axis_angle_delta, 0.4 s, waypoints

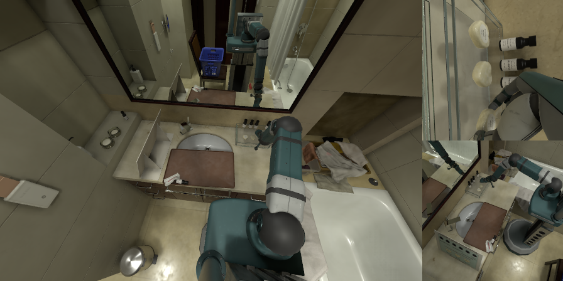R 721 -124 854, 28 -52 -81, 88 48 0, 23, tips 15 20 124, 15 72 125, 6 43 71. Base. Head 8 55. Camera 12 183 1754, 57 8 -82, 14 -99 0

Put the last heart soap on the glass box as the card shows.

position: 0.0 0.0 -0.1; rotation: -0.49 -0.28 0.83 0.7; gripper: 2.9; thumb: 0.0 -0.5 0.0; index: 0.0 0.5 0.0; middle: 0.0 0.0 0.1
base: 0.0 0.0 0.0
head: 0.0 -0.1
